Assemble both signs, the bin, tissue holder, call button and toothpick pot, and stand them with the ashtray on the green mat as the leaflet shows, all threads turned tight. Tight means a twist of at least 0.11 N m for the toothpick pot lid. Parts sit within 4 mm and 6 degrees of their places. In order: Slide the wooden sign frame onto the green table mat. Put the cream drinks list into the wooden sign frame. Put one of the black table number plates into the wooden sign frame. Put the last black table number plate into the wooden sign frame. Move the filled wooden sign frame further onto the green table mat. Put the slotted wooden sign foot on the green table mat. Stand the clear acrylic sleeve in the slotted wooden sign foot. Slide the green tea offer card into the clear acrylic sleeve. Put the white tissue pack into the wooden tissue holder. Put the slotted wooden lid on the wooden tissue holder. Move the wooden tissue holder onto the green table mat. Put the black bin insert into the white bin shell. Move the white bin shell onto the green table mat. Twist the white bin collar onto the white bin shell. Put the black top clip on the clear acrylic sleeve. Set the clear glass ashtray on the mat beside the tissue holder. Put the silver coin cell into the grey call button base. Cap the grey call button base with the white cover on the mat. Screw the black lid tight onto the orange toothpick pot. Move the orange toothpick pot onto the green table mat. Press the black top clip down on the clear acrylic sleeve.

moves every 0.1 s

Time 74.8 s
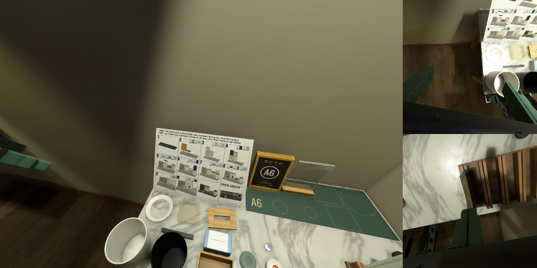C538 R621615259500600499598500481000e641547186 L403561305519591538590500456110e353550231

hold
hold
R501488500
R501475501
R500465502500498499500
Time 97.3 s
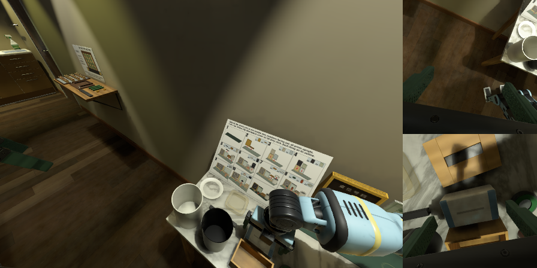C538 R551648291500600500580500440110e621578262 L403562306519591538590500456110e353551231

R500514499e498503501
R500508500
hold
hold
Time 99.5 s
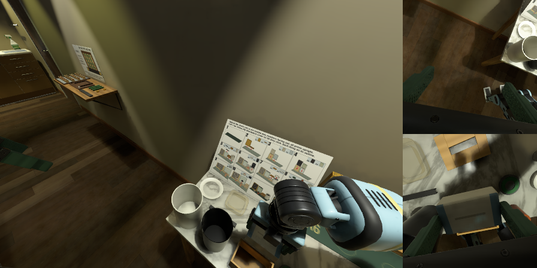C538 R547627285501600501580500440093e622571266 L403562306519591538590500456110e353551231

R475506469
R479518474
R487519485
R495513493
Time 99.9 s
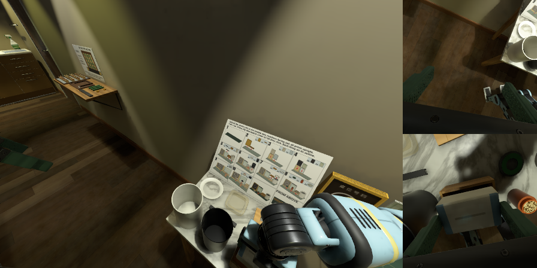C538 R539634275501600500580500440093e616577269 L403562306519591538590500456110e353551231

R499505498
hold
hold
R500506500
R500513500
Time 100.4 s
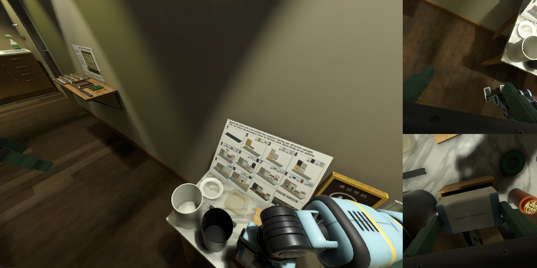C538 R539635275500600500580500440093e616578268 L403562306519591538590500456110e353551231

R500520500
R500522499
R500518500
R500512500e498503500
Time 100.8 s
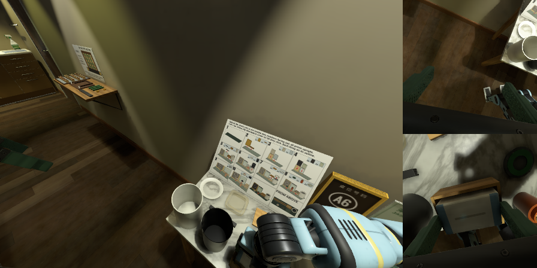C538 R539643275501600500580499440093e615582266 L403562306519591538590500456110e353551231

R499506500e499500501
R500502500
R500500500
hold
hold
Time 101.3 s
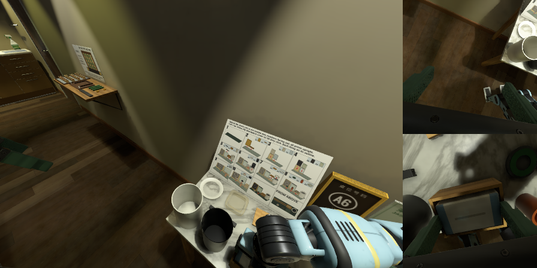C538 R539645275500600500580500440093e615582266 L403562306519591538590500456110e353551231

hold
R500500500500500500514
R500500500500500500511
hold
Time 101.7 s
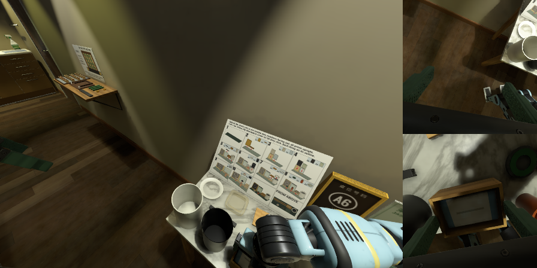C538 R539645275500600500580500440104e615582266 L403562306519591538590500456110e353551231

hold
R502496503500497500500
R506490508500490500500
R513488515500481500487
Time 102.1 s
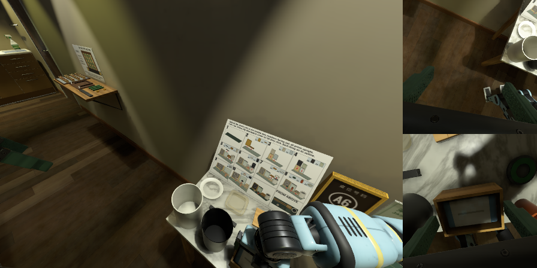C538 R541643277500600500586500448097e616580267 L403562306519591538590500456110e353551231

R520492522500471499500
R523496527500464499500
R524498527500461500500e512478497
R523499526500460500500e511479497
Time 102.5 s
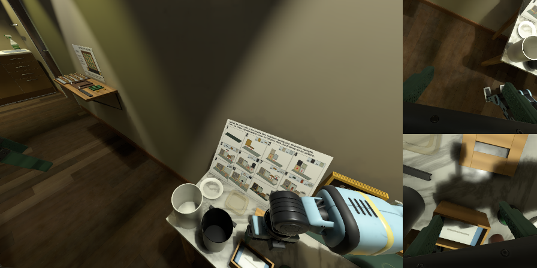C538 R550641288501600500600499499091e621571265 L403562306519591538590500456110e353551231

R522500526500460500500e508483497
R521501525500460500500e506487497
R522503525500461500500e505489498
R522507525501461499500
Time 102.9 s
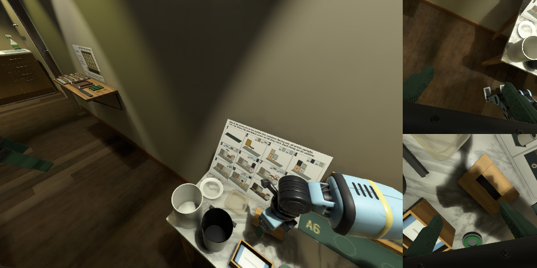C538 R558642298500600500588500548091e624565265 L403562306519591538590500456110e353551231

R521512525501461499500
R517517520500466500500
R511521513500475500500
R506517506501484500500
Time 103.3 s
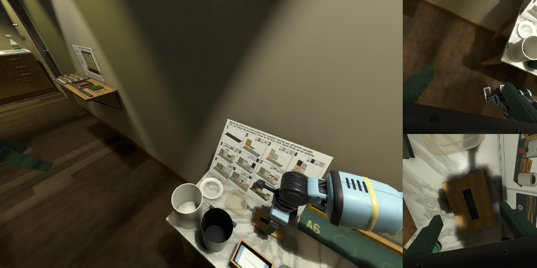C538 R566650306500600500553500585091e624566265 L403562306519591538590500456110e353551231

R502509502
hold
hold
hold
hold
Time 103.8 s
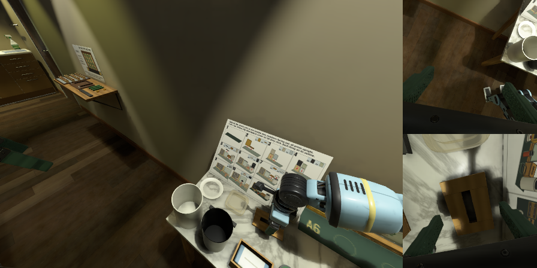C538 R566651307500600501550499587091e624567265 L403562306519591538590500456110e353551231

R500508500499500500500
R500516500
R500518499499499499500e494506504
R500515500e495504504
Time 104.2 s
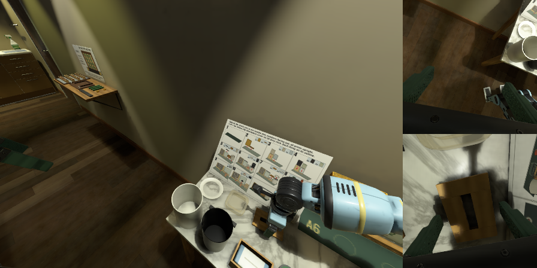C538 R566657307501600499549500587091e622569266 L403562306519591538590500456110e353551231

R500508500500500500500
hold
hold
R500500501500500500460
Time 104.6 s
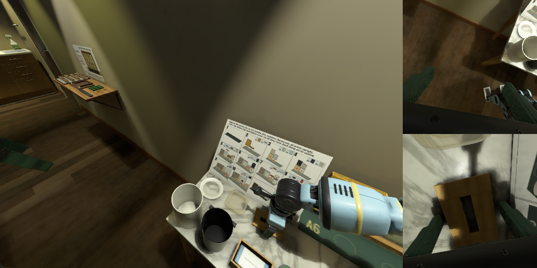C538 R566658307501600499550500587090e622570266 L403562306519591538590500456110e353551231

R500500501500500500460
R500500500500500500460
R500500500500500500490
R500500500500500500490
R500500500500500500490
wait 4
R499488499
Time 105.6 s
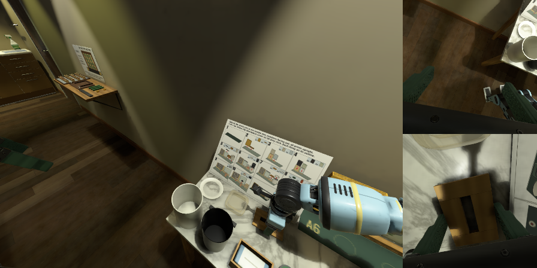C538 R566659307501600499550500587074e622570266 L403562306519591538590500456110e353551231

R497475496500501499500
R490466486501503498500
R483465474501504498500
R477468465501505497500
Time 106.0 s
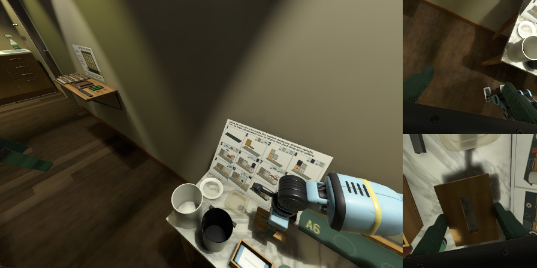C538 R563648302502600500552498585074e624565265 L403562306519591538590500456110e353551231

R474474460501505496500e495494508
R472481459501505497500e490498512
R473486461500504498500e487502514
R480495470500503498500
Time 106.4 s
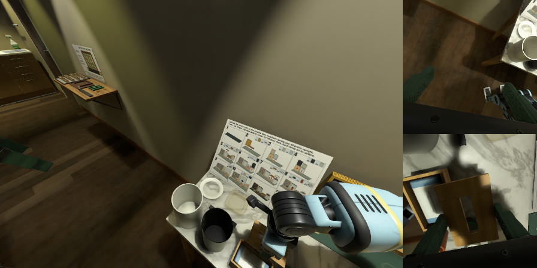C538 R551636284507600502558494581074e621564269 L403562306519591538590500456110e353551231

R488504481
R494506491
hold
R500500500500501500500
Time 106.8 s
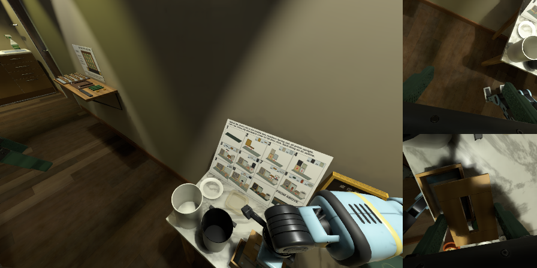C538 R547638279508600502559493580074e618566271 L403561306519591538590500456110e353550231

hold
hold
R489506495
R478512490
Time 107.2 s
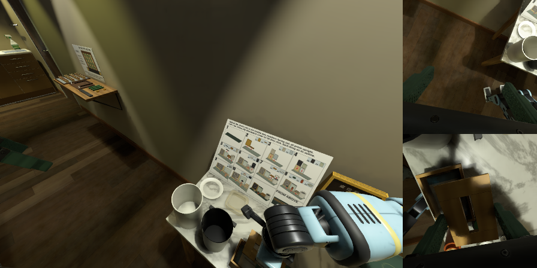C538 R546638278508600502560493579074e616568272 L403561306519591538590500456110e353550231

R478512491
R486508494
R493506497
R497505499
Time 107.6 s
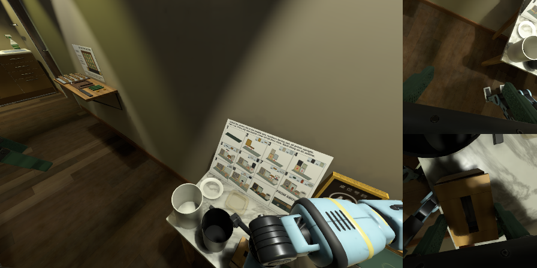C538 R539642275509600503560493580074e610573275 L403562306519591538590500456110e353550231

R497503500
R496501499
R497502500499500503500
R500504500498500505500
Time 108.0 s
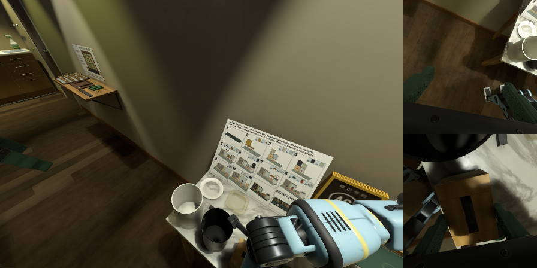C538 R538644275507600502560494580074e610574275 L403562306519591538590500456110e353550231

R502505500498500506500
R502505500499500505500
hold
hold
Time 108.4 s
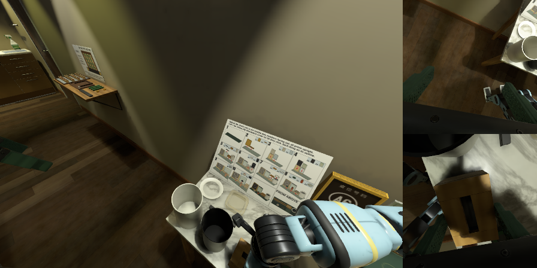C538 R538645275500600500561500580074e614574272 L403562306519591538590500456110e353551231

hold
hold
R501501500500500500514
R501501500500500500512
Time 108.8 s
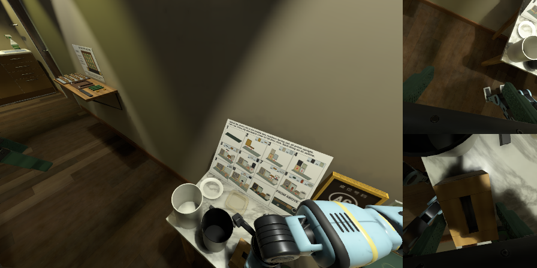C538 R539645275501600499561500580087e614574272 L403562306519591538590500456110e353550231

hold
hold
R500501500
R500506501
R500511500
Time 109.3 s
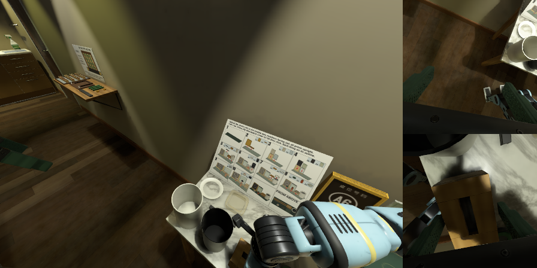C538 R539646275501600499561500580086e614574272 L403562306519591538590500456110e353551231

R499512500
R499510500
R500506500
hold
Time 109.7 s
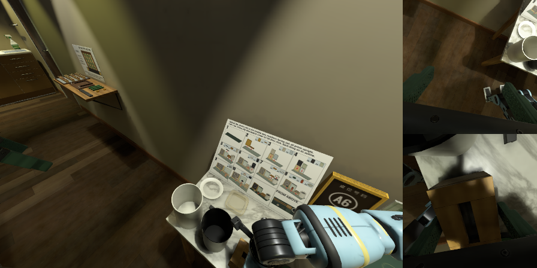C538 R538651275501600500560500580086e613577271 L403562306519591538590500456110e353551231

hold
R500500500500500500460
R500500500500500500460
R500500500500500500460
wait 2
R500500500500500500460
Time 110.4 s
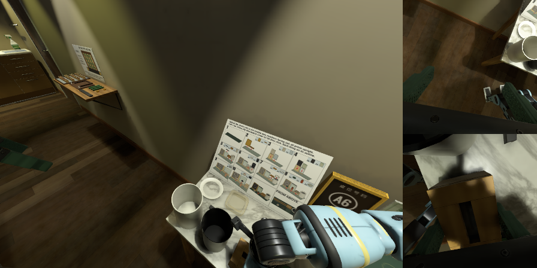C538 R539651275501600500560500580075e613577271 L403562306519591538590500456110e353550231

R500500500500500500490
R500500500500500500490
R500500500500500500490
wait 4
R501489501
R505478502e507484501
R519474506
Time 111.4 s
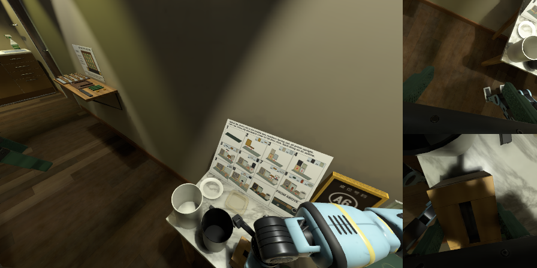C538 R539646275500600500560500580075e614574272 L403562306519591538590500456110e353550231

R534476509
R545483512
R551490514
R554496512
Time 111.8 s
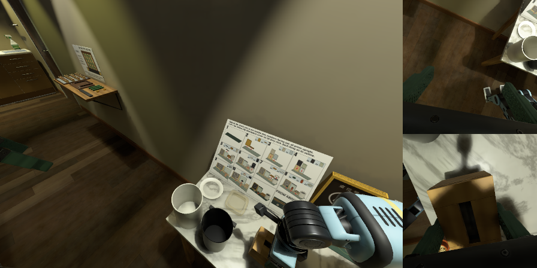C538 R557639280500600499560500580075e628564260 L403562306519591538590500456110e353551231

R554498509e528482459
R555498505e524483457
R555498499e520486455
R555498495
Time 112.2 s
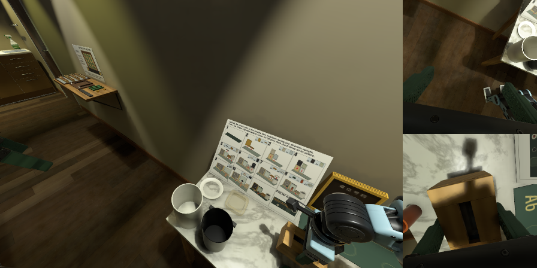C538 R578638283500600499560500580075e640557241 L403562306519591538590500456110e353551231

R554499491
R554499488
R553499485
R552498483
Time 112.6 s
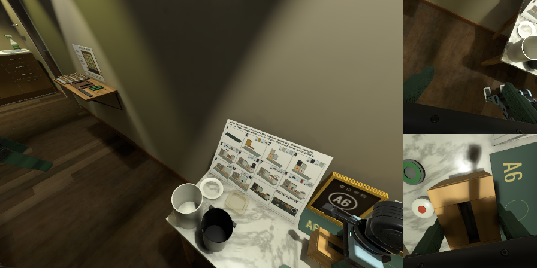C538 R604638278500600499560501580075e644553220 L403562306519591538590500456110e353551231

R552498482
R552499481
R551499480
R551499479
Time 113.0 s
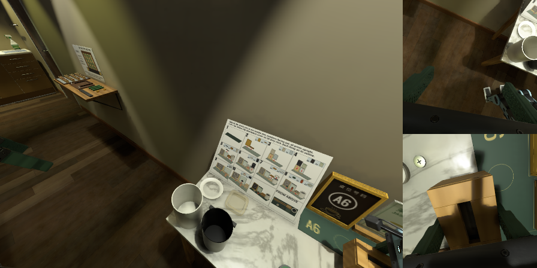C538 R626638270500600499560501580075e644549203 L403562306519591538590500456110e353551231

R551499479e496496472
R552498482e496499477
R552498484e496500483
R553498486
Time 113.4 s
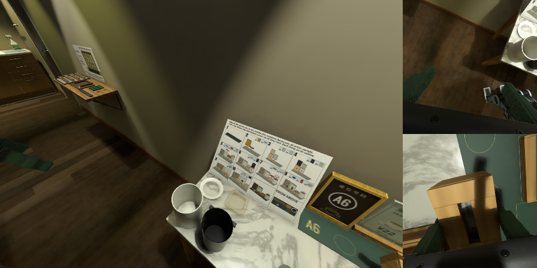C538 R648637262500600499561501580075e643548193 L403561306519590538590500456110e353551231

R554500488
R555498497
R553499504
R548499518
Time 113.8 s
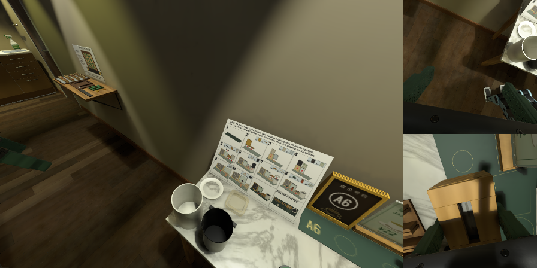C538 R671636260499600499561501580075e643548197 L403561305519591538590500456110e353550231

R541501530
R534508536
R527516534e499510554
R517522523
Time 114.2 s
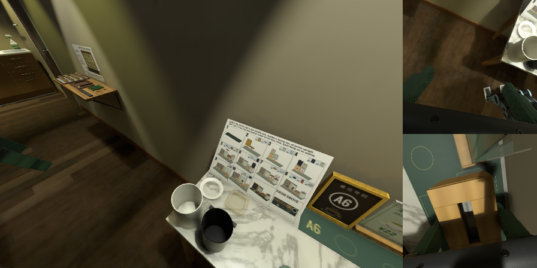C538 R686640273499600498561502580075e645553218 L403561306519591538590500456110e353550231

R509521513
R502516503
R500505501
hold
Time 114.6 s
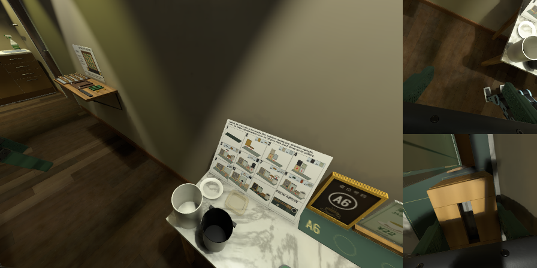C538 R689647276500600499560501580075e643556226 L403562306519591538590500456110e353551231

hold
hold
hold
R500504500
R500508500
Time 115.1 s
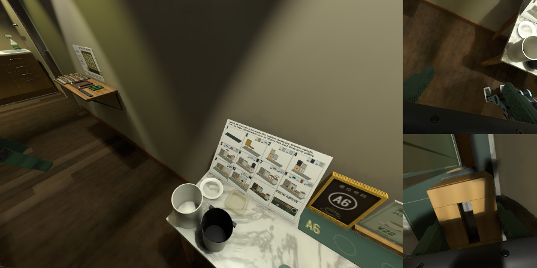C538 R689648276500600499560501580075e643556226 L403562306519591538590500456110e353551231

R499509500
R500507500
hold
hold
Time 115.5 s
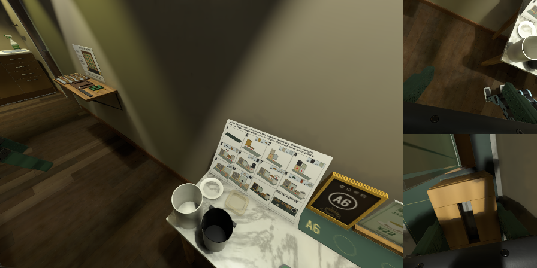C538 R689650276500600499560501580075e643558228 L403562306519591538590500456110e353551231

hold
R500501500500500500514
R500501500500500500511
hold
hold
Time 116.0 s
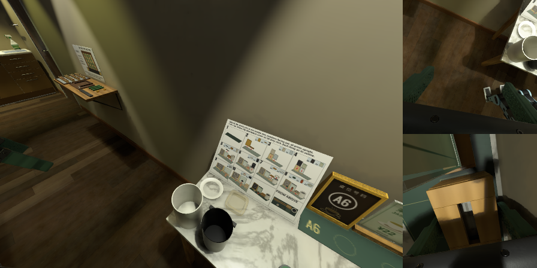C538 R689650276500600499560501580086e643558227 L403562306519591538590500456110e353551231

R500498500
R500488500
R499475500
R497461499500501500500
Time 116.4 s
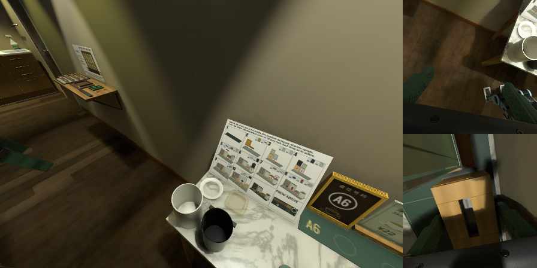C538 R689645276500600499560501580086e644555225 L403562306519591538590500456110e353551231

R492453496500503500473
R481456490500505500500
R468465485500505500500
R457479483500505500500
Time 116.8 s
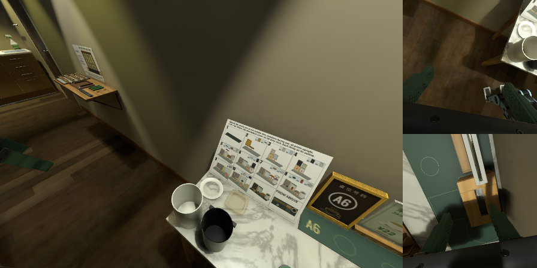C538 R681627273501600499565500576059e645550209 L403562306519591538590500456110e353551231

R450490486500506501500
R445497494499506501500e498500477
R444498503499506501500e498502489
R444499510500507501500e500502499
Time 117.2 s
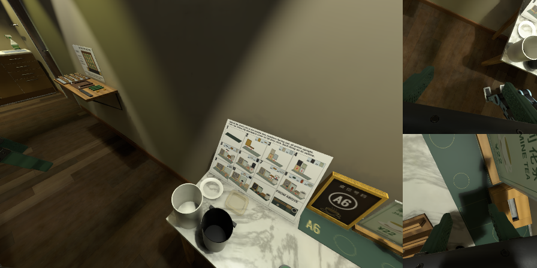C538 R659624270501600499571500570059e644549197 L403562306519591538590500456110e353551231

R444498513500507501500
R445498515500507501500
R446498517500507501500
R446498518500507501500
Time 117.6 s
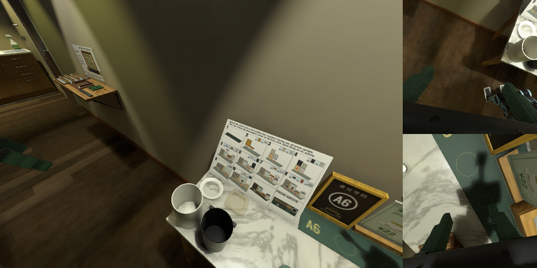C538 R635623276501600499579500562059e644549202 L403562306519591538590500456110e353550231

R447498518499507501500
R448498519499507501500
R448498520500507501500
R447498519500508501500e498500542
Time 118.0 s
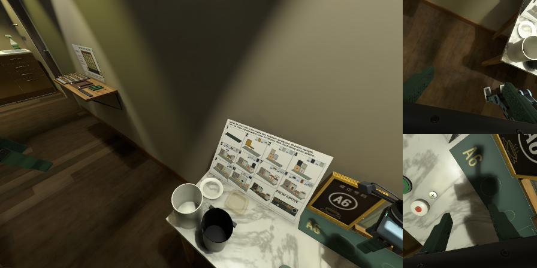C538 R613622284500600499585500553059e645550216 L403562306519591538590500456110e353550231

R447497519500508500500
R448497519500507500500
R447498517500507501500
R447498515500508501500
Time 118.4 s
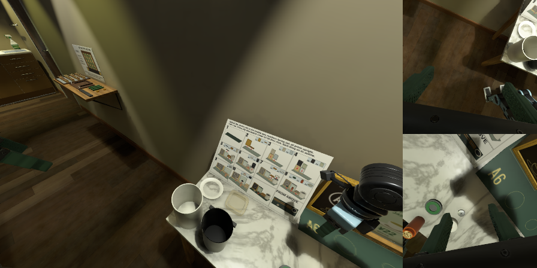C538 R590621291500600499590500544059e641550237 L403561306519591538590500456110e353550231

R446498514500507500500
R446498513500507500500e477500549
R446497512501507501500e473499547
R445497509501507501500
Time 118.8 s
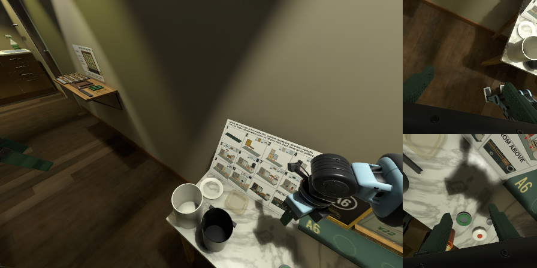C538 R567620297500600499594500534059e631551258 L403562306519591538590500456110e353551231

R445498506500507500500
R445497504500507500500
R444498500500506501500e461502538
R444498496500506501500
